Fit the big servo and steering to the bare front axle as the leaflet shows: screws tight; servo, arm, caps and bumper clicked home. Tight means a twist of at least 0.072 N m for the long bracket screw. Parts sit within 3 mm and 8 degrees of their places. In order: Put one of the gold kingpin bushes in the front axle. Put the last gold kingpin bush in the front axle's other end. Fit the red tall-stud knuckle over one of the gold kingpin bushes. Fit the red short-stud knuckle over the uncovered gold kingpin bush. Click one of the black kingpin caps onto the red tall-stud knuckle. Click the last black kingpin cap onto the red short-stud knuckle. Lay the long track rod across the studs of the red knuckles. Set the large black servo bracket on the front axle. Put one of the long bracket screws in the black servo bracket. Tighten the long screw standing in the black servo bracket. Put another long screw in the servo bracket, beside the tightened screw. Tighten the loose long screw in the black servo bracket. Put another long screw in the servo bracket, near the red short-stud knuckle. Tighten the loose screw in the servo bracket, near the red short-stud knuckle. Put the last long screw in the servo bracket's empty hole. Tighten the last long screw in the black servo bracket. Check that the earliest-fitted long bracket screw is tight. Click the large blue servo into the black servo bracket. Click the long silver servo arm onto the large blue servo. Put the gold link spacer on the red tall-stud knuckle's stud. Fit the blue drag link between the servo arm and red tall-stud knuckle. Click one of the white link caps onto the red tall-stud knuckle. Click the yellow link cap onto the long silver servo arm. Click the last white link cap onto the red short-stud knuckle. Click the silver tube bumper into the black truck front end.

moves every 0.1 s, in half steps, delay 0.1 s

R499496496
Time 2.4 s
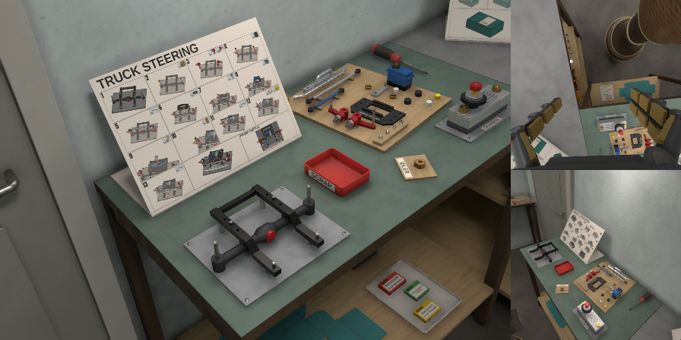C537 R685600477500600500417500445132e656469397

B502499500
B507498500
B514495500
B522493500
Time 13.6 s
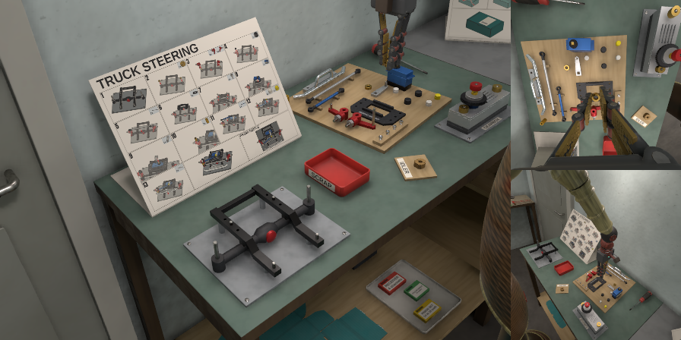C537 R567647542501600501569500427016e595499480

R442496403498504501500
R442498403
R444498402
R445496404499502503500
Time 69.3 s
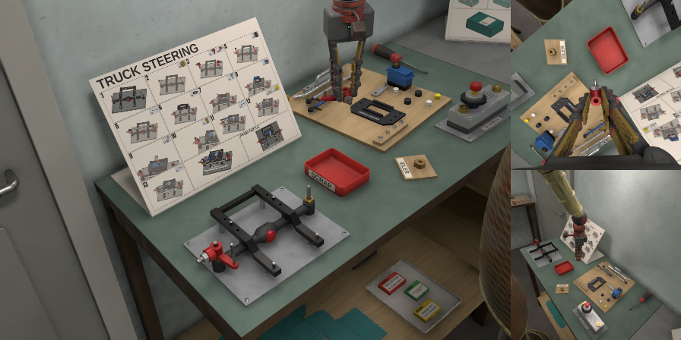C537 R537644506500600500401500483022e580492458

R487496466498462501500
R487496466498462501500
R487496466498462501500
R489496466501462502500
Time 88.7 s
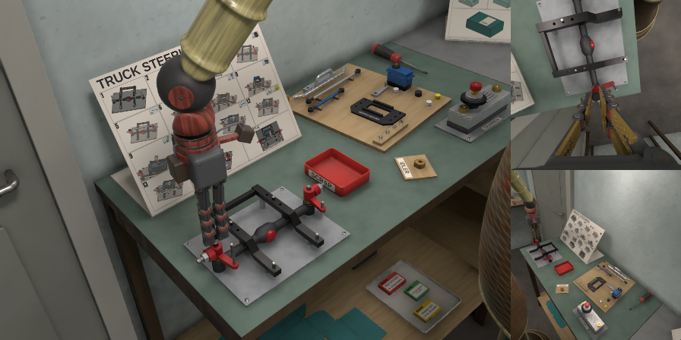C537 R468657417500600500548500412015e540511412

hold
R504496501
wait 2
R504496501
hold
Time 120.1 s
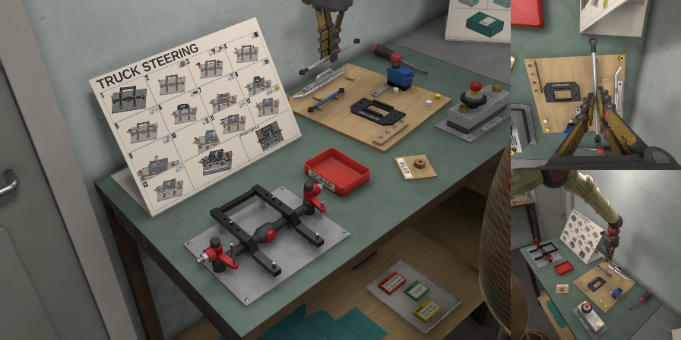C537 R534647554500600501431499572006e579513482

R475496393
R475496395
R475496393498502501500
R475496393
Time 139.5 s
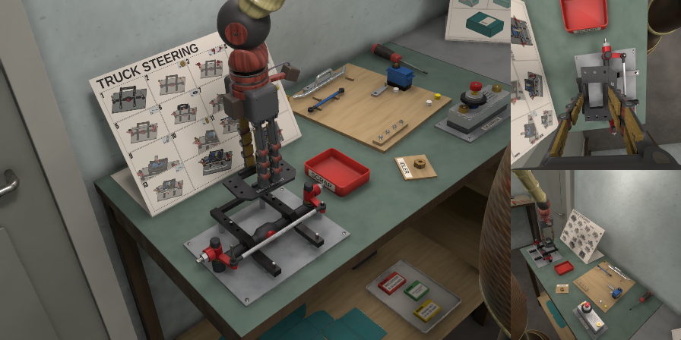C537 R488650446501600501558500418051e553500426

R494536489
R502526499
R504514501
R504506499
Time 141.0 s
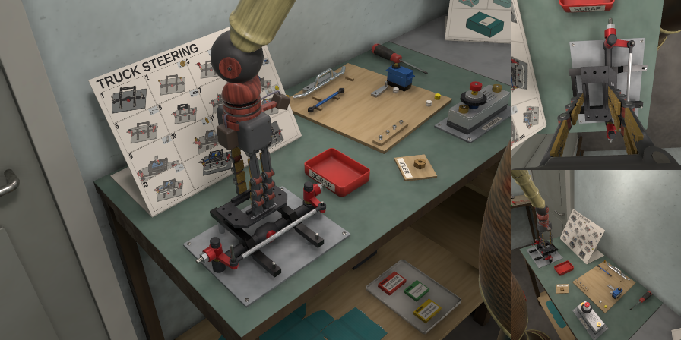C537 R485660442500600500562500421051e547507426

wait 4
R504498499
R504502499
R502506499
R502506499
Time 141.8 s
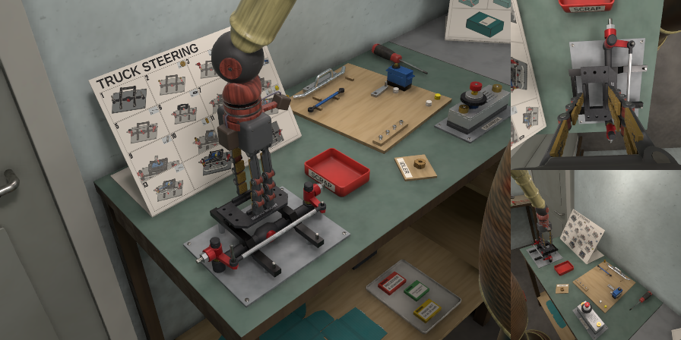C537 R485660442500600500562500421051e547507426

R502506499
R504506499
R504508499
R504508499
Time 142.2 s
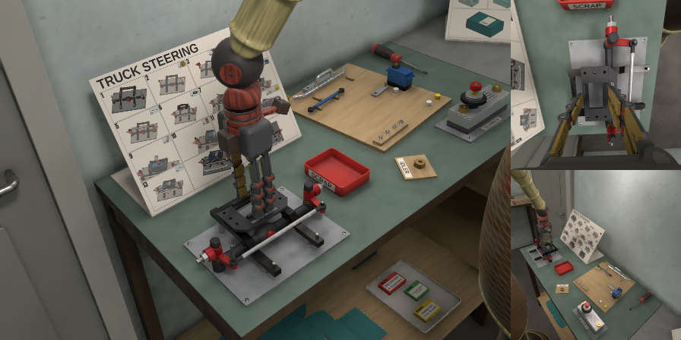C537 R485663442500600500562500421051e546509426

R504508499
R502506499
R502502499
hold
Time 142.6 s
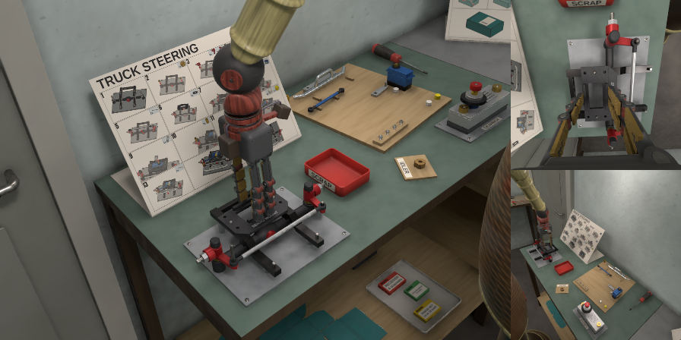C537 R485665442500600500562500421051e545511426

hold
R504498501500500500510
R504496501500500500507
hold
hold
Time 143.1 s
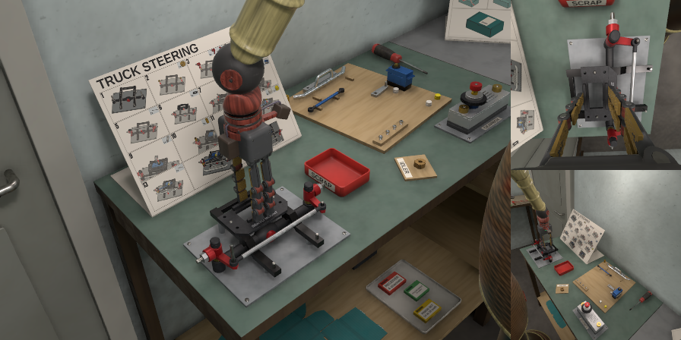C537 R485665442500600500562500422051e545511426

R504496499
hold
hold
hold
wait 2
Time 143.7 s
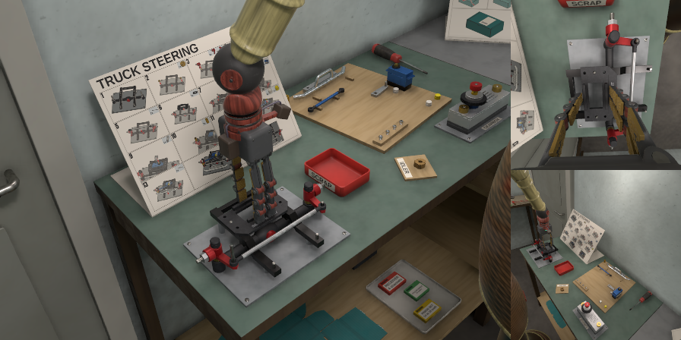C537 R485665442500600500562500421058e545511426

R502484499
R504468501
R511442507
R522426518500502500463
R542428535500506500500
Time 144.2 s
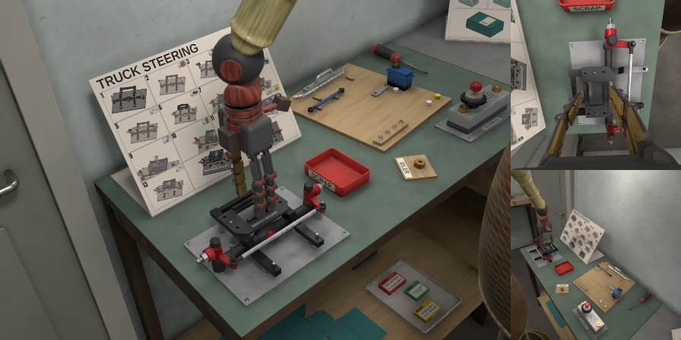C537 R485659443500600500562500421058e548506426

R562444552500510500500
R577466566500512500500
R582482573499514498500
R585494576499514498500
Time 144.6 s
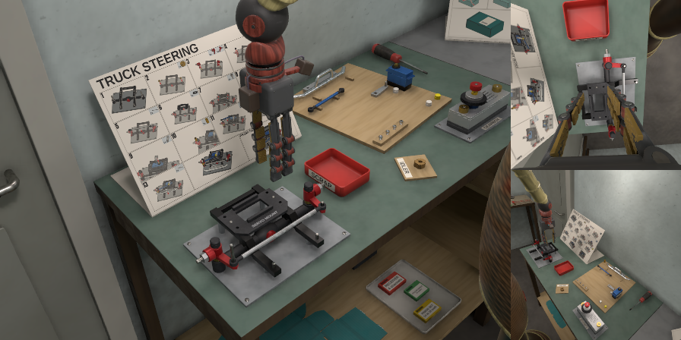C537 R497648453499600500557501418046e559496430

R582496575502514499500
R584496574502514499500
R584496574501514497500
R586496574501514497500
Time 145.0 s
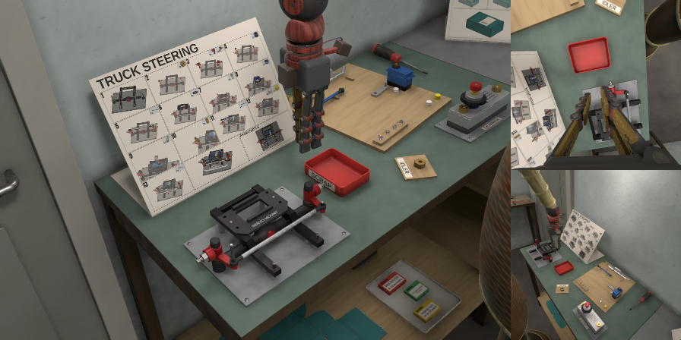C537 R514647469499600500548500412021e568492438

R584498574502514499500
R585498576502514499500
R585498576502512499500
R585500576501512497500
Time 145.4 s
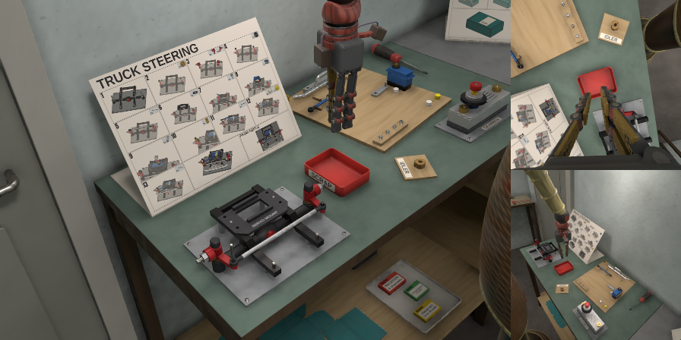C537 R532647485499600500539500408021e577491447

R584504574501514497500
R579512572502514499500
R572522563502512499500
R555534548501508497500
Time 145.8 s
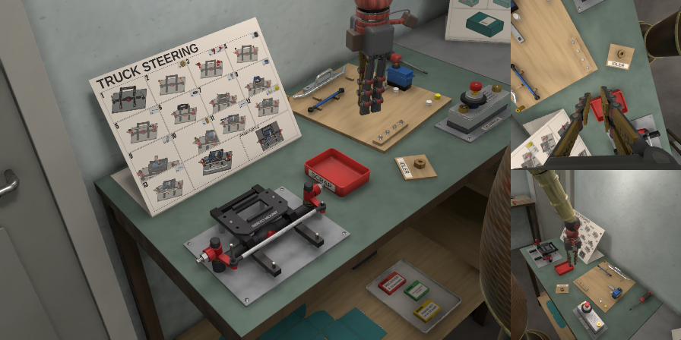C537 R549648500499600500530500404021e586491456

R537540530501506497500
R517536515
R508526504
R504516499
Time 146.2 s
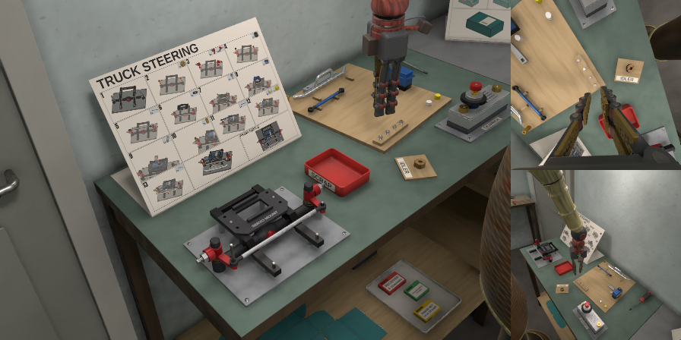C537 R557656508500600499525499403021e587497464

R501508497
R502504499
hold
hold
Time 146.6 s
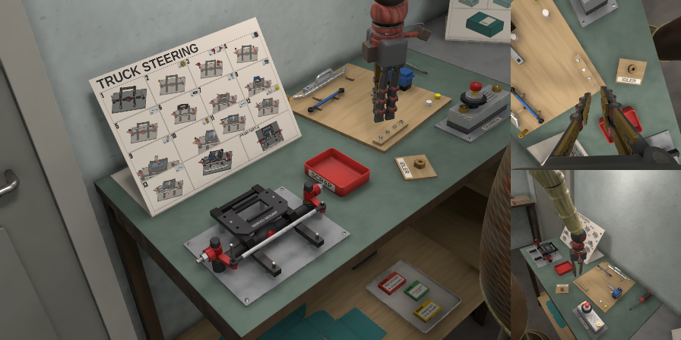C537 R557659508500600500525500403021e586499465

hold
hold
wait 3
R502510499
R499526498
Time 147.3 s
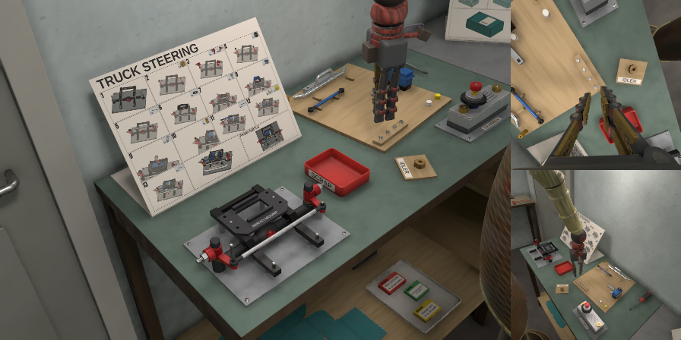C537 R557660508500600500525500403021e586499465

R499544498
R500554500
R502548499
R504532499501500502500
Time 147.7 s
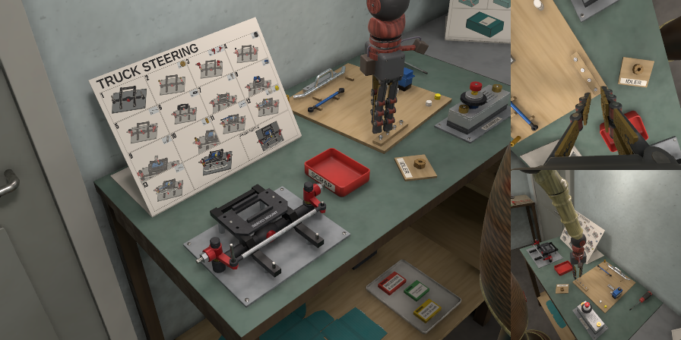C537 R557668508501600500525500403021e583505469

R504516499
R504508499
R502502499
R502500499
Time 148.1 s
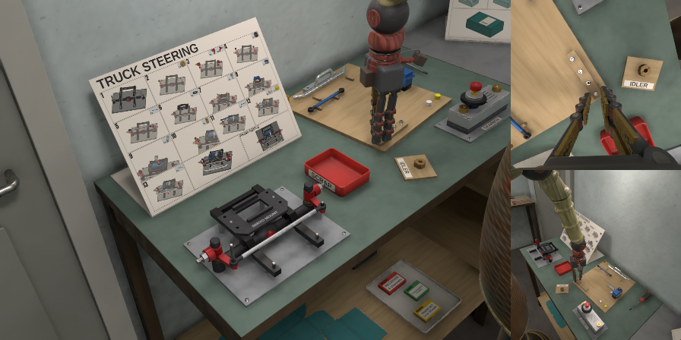C537 R557674508500600500525500403021e582510471

hold
R502498499500500500487
hold
hold
hold
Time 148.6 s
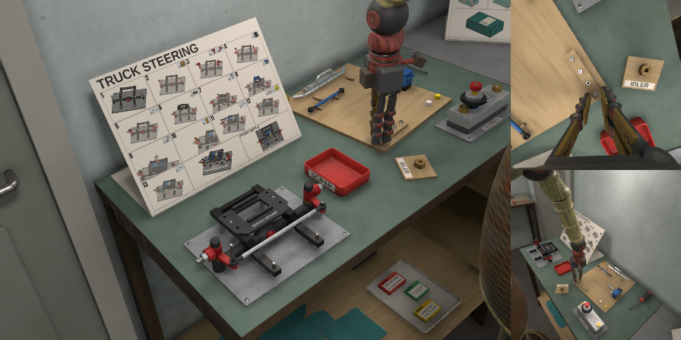C537 R557674508500600500525500403021e582510471

hold
hold
hold
hold
R502484499
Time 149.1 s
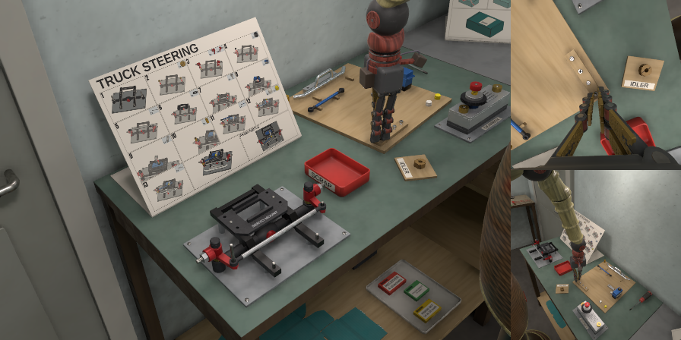C537 R557674508500600500525500403008e582510471

R502466499
R502438499
R503414497
R495400491
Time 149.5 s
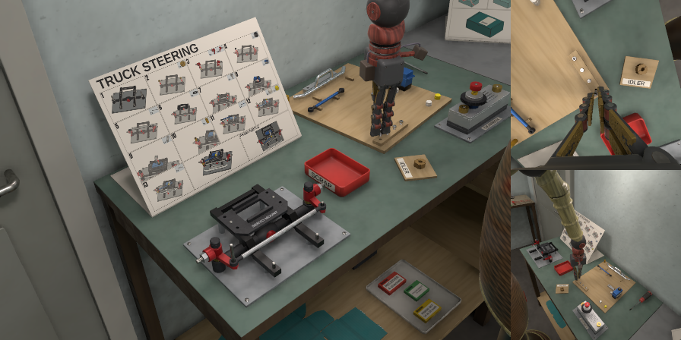C537 R557668508500600500525500403008e584505468

R482402483
R458420467
R438442448497502499500
R423466434
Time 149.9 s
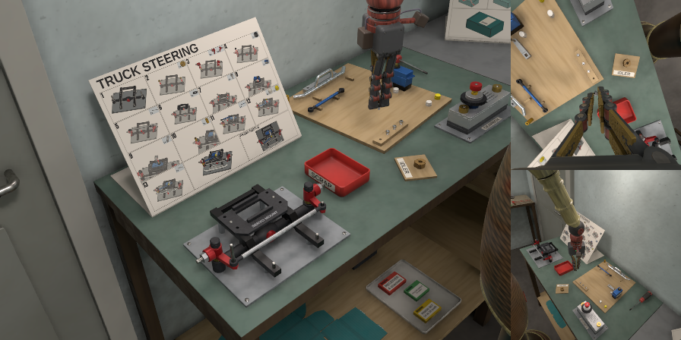C537 R552649504500600501525501403008e587492458

R415482428500504500500
R414494426
R414496426499504503500
R416498426
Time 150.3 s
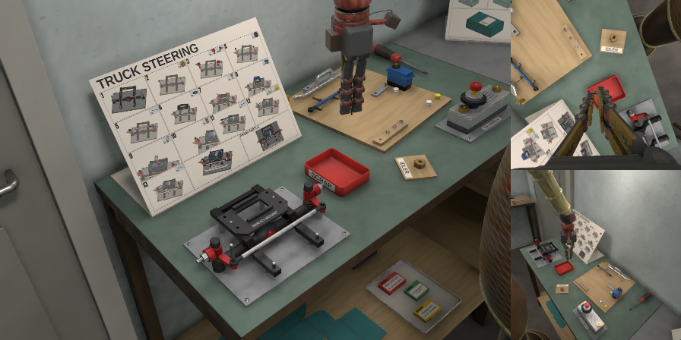C537 R534644490501600501523501403008e579490448

R415496428499502503500
R415498428498502501500
R414498426498504501500
R414498426
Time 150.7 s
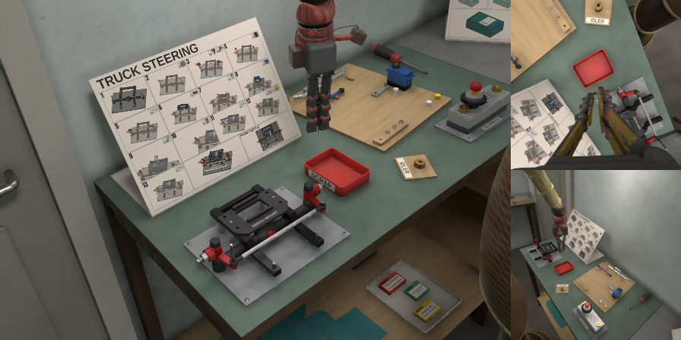C537 R516644475501600501521500402008e570491440

R414498426499502503500
R414500426499504503500
R414500426
R414504426
